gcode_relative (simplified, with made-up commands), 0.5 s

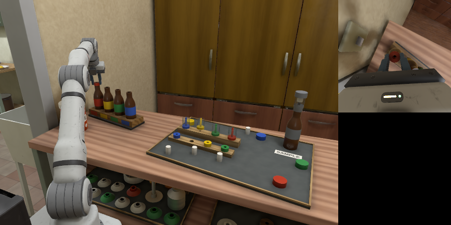R 672 373 1328, 31 20 -93, 52 -85 -1, 29. Base. Camera -334 -500 1662, 85 37 -38, 39 -92 -1

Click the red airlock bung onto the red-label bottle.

G91 G1 X-0.4 Y0.3 Z0.1 A0.0 B0.0 C0.0 S53.8
